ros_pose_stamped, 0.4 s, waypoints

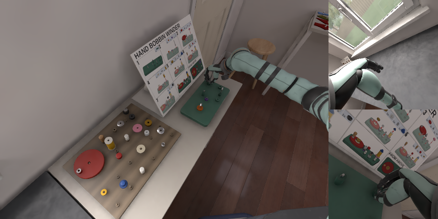R 108 -735 47, 0 0 -100, 57 -82 0, 11, tips 13 26 104, 21 50 104, 4 51 105. L 537 159 319, 0 0 -100, -100 0 0, 81, tips 13 10 103, 18 -89 104, 3 -90 105. Base. Camera 402 -136 612, -7 -60 -79, -100 8 3
right_pose: {position: {x: 0.1080, y: -0.7349, z: 0.0471}, orientation: {x: 0.955, y: 0.296, z: -0.002, w: 0.000}}
right_gripper: {position: 0.0114}
right_thumb: {thumb_x: 0.0128, thumb_y: 0.0262, thumb_z: 0.1041}
right_index: {index_x: 0.0206, index_y: 0.0497, index_z: 0.1045}
right_middle: {middle_x: 0.0036, middle_y: 0.0508, middle_z: 0.1048}
left_pose: {position: {x: 0.5372, y: 0.1587, z: 0.3186}, orientation: {x: 0.707, y: -0.707, z: -0.002, w: 0.000}}
left_gripper: {position: 0.0806}
left_thumb: {thumb_x: 0.0128, thumb_y: 0.0103, thumb_z: 0.1033}
left_index: {index_x: 0.0178, index_y: -0.0890, index_z: 0.1043}
left_middle: {middle_x: 0.0034, middle_y: -0.0895, middle_z: 0.1053}
base: {forward: 0.0000, left: 0.0000, turn_left: 0.000}

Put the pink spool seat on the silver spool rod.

right_pose: {position: {x: 0.1195, y: -0.7257, z: 0.0650}, orientation: {x: 0.949, y: 0.317, z: -0.002, w: 0.000}}
right_gripper: {position: 0.0426}
right_thumb: {thumb_x: 0.0128, thumb_y: 0.0100, thumb_z: 0.1041}
right_index: {index_x: 0.0205, index_y: 0.0688, index_z: 0.1054}
right_middle: {middle_x: 0.0046, middle_y: 0.0685, middle_z: 0.1048}
left_pose: {position: {x: 0.5373, y: 0.1588, z: 0.3185}, orientation: {x: 0.707, y: -0.707, z: -0.002, w: 0.000}}
